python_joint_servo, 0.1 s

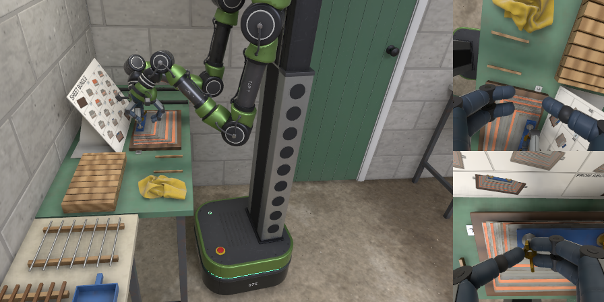R joints -6 4 111 41 -104 112, 474 -111 878, 0 0 -100, -3 -100 0, 7, tips 0 -13 129, 12 11 130, -12 11 131. L joints -27 2 132 -19 -97 -160, 444 76 979, 1 0 -100, 100 3 1, 33, tips 0 25 129, 12 -24 131, -12 -24 130. Torso joints 622. Base. Camera 437 1182 1583, -22 -80 -56, -97 23 5
right.servo_j([-0.104, 0.074, 1.933, 0.711, -1.814, 1.955])
right.gripper.move(0.007)
right.move_thumb(0.000, -0.013, 0.129)
right.move_index(0.012, 0.011, 0.130)
right.move_middle(-0.012, 0.011, 0.131)
left.servo_j([-0.470, 0.043, 2.302, -0.323, -1.698, -2.788])
left.gripper.move(0.033)
left.move_thumb(0.000, 0.025, 0.129)
left.move_index(0.012, -0.024, 0.131)
left.move_middle(-0.012, -0.024, 0.130)
torso.move(0.622)
base.move(0.000, 0.000, 0.000)

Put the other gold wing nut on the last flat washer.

right.servo_j([-0.108, 0.070, 1.918, 0.703, -1.800, 1.945])
right.gripper.move(0.000)
right.move_thumb(0.000, -0.009, 0.127)
right.move_index(0.012, 0.008, 0.129)
right.move_middle(-0.012, 0.007, 0.128)
left.gripper.move(0.032)
left.move_thumb(0.000, 0.026, 0.129)
